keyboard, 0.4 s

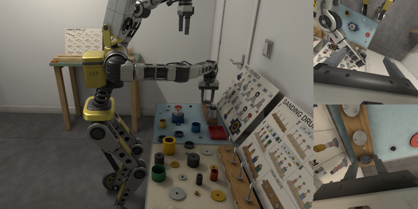R 304 562 1253, 0 100 0, -100 0 4, 45. L 139 161 1230, 0 100 0, -15 0 99, 110. Base. Camera 613, 0 43 90, 100 0 0

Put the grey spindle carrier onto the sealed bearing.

R> x45
